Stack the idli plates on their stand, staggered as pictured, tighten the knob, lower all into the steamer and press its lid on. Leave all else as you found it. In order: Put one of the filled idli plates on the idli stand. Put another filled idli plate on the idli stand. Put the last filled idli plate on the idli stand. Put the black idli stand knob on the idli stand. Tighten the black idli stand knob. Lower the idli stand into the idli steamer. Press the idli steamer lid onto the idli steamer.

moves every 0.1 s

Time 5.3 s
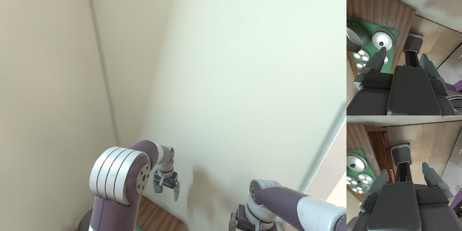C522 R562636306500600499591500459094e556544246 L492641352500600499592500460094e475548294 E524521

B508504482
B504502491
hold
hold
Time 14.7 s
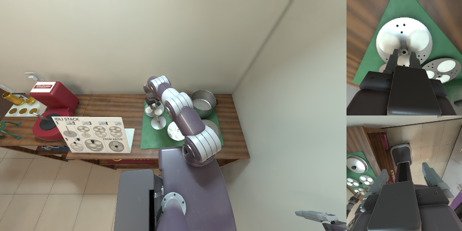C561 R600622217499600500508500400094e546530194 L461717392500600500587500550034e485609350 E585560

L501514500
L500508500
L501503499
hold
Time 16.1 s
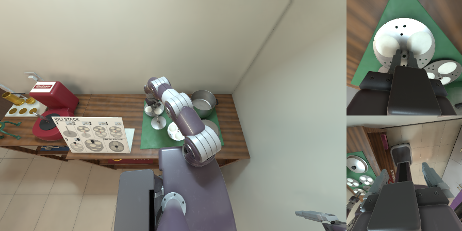C561 R600622217500600500508500400094e546530193 L461717392500600500586500551021e486611349 E585560

L502455496
L503448491
L506447484
L509453474
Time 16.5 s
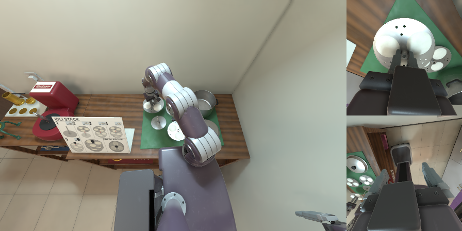C561 R600622217500600499508500400094e546530194 L462696388500600501586500551021e487590347 E585560

L513461464
L516472456
L517483452
L516494454
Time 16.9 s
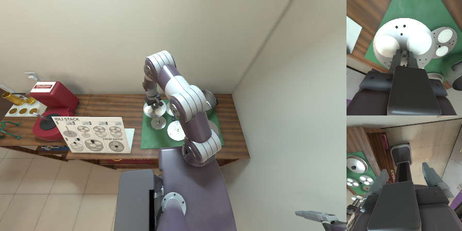C561 R600622217500600500508500400094e546530194 L468686370500600501586500551021e489572338 E585560

L513501461
L509506475
L504507488
L501505496
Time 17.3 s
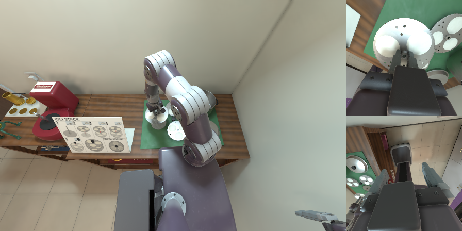C561 R600622218499600500508500400094e546530194 L471689361500600500586500551021e489569335 E585560

L501502498
hold
hold
hold
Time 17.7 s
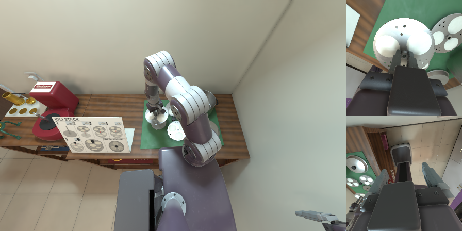C561 R600622217499600500508500400094e546530194 L471690361500600500586500551021e489570335 E585560

hold
L500503500
L500507500
Re500501500 L501508500e496506506
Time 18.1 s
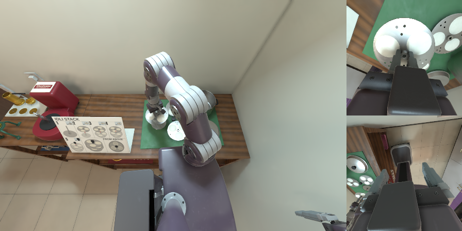C561 R600622218499600500508500400094e546530194 L471692361500600500586500551021e488571336 E585560

L501506500
hold
hold
hold
hold
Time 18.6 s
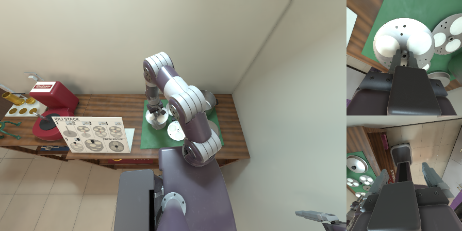C561 R600622217499600500508500400094e546530194 L471693361500600500586500551021e488572337 E585560

L500504499
L500511499
L501520499
L501527499
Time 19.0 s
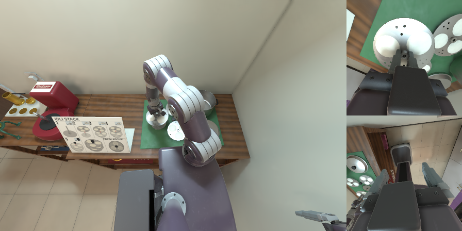C561 R600622218499600500508500400094e546530194 L471698361500600500586500551021e486577339 E585560

L501530499
L500529499
L501524499
L501517499
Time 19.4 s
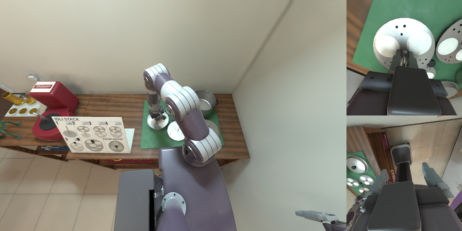C561 R600622217499600500508500400094e546530194 L471711361500600500586500551021e484588342 E585560

L501510498
L500506499
hold
hold
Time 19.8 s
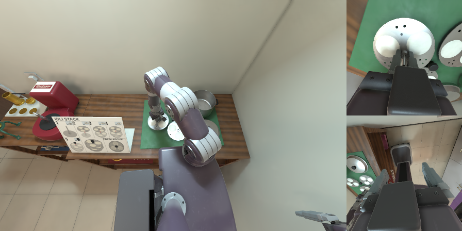C561 R600622217499600500508500400094e546530194 L471715361500600500586500551021e484592343 E585560

L501498499
hold
L501499499500500500512
hold
hold
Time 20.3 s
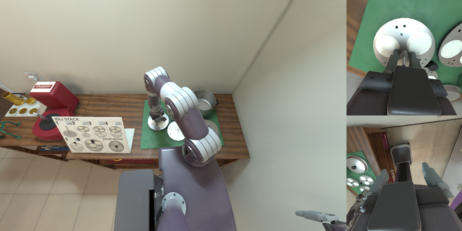C561 R600622217499600500508500400094e546530194 L471715361500600500586500551033e484591343 E585560

hold
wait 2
L500491499
L500482499
L501468499
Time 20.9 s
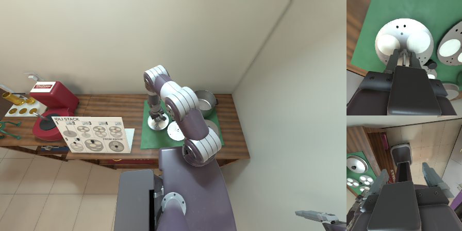C561 R600622217500600500508500400094e546530194 L471712361500600500586500551033e484588342 E585560

L502457499500499500500
L505457497
L511466494500499500500
L522484490500499500500
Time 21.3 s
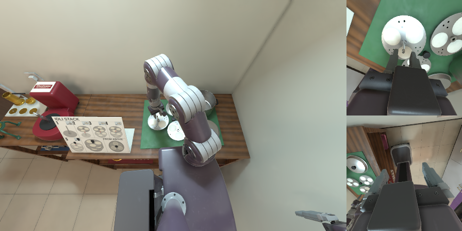C561 R600622218500600500508500400094e546530194 L473695360500600501585500552033e488573338 E585560

L533501485500499500500
L542512481500498500500
L547518478
Re500501500 L550520478500499499500e522513517
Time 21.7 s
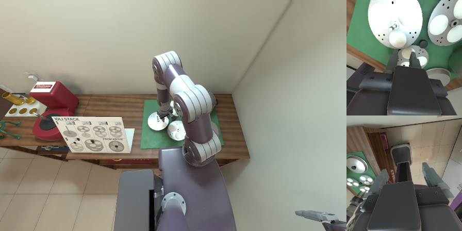C561 R600622218500600500508500400094e546530194 L489699353499600501584500554033e496573340 E585560

L549520477500499499500e525516518
L544521478500498500500e526520518
L537521482
L523517489
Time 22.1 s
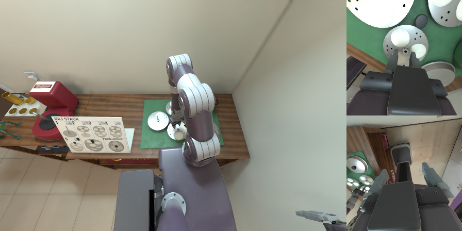C561 R600622218500600500508500400094e545530194 L507708344499600500583501556033e507581347 E585560

L510513494500500499500
L503507498
L500503499
hold
